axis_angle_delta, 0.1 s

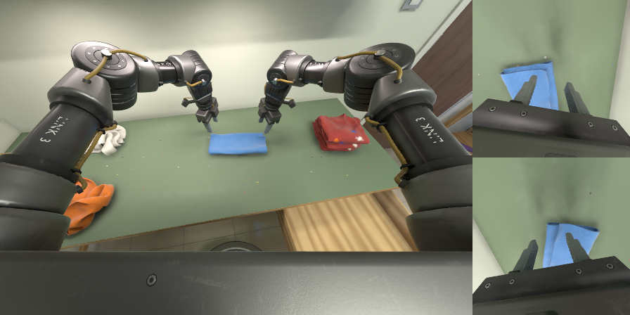R 676 -129 869, 13 9 -99, -93 -34 -15, 56. L 681 113 868, 13 -10 -99, 92 -35 16, 56. Base. Head 0 54. Camera 123 1 1385, 58 0 -81, 0 -100 0

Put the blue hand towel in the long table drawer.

right position: -0.5 0.0 0.1; rotation: 0.00 -0.05 1.00 9.5
left position: -0.7 0.0 0.1; rotation: 0.00 -0.05 -1.00 9.5
head: 0.1 -0.1
